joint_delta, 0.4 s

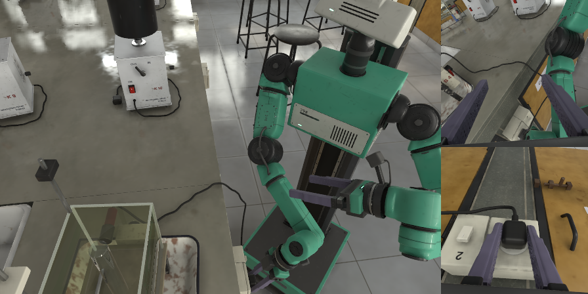R joints 42 -9 -86 53 15 -86 119, 484 16 700, 36 -36 -86, 71 70 0, 35. L joints 32 43 -13 108 -70 85 -66, 388 57 1100, 0 -90 -43, -95 13 -27, 80. Torso joints 736. Camera 868 177 1665, -57 -43 -70, -61 79 1

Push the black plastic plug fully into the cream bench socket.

R498494492491491498507520 L496502504503502500500500
